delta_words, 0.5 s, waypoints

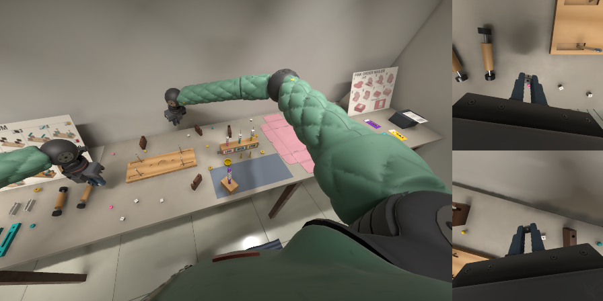R -300 590 729, -23 94 23, 71 0 71, 13. L -548 594 323, 0 100 0, 100 0 8, 13. Base. Head -17 49. Camera 696, 0 76 65, 100 -1 0

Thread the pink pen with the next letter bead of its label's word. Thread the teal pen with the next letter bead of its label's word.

R right 100 up 45 near 42 tipnear 1 cw 8 close 5 L right 95 up 48 away 39 ccw 4 close 5 B500500500 E505499
